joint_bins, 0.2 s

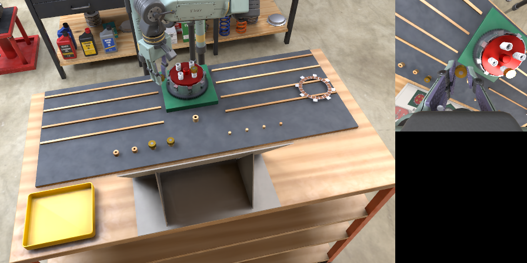R joints -48 110 63 110 60 106 -104, 607 -91 171, -1 0 -100, -53 85 1, 23. Torso joints 563. Base. Camera 1438 -110 926, -60 10 -79, 20 98 -3

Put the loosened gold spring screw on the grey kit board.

147 125 141 110 140 127 210 25 128 128 128 128
